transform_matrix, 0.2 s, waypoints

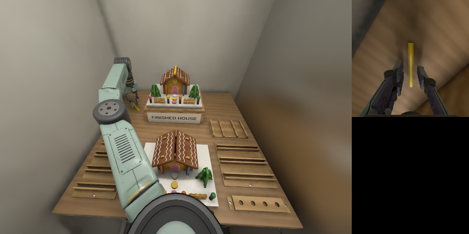R 872 274 41, 0 0 -100, 59 -81 0, 28. Base. Head 0 43. Camera 239 0 502, 73 0 -68, 0 -100 0
matrix: 0.808 0.589 0.000 0.872 0.589 -0.808 0.000 0.274 0.000 0.000 -1.000 0.041; gripper: 0.028
base: 0.000 0.000 0.000
head: 0.000 0.751

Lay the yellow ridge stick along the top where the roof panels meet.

matrix: 0.803 0.597 0.000 0.872 0.597 -0.803 0.000 0.273 0.000 0.000 -1.000 0.026
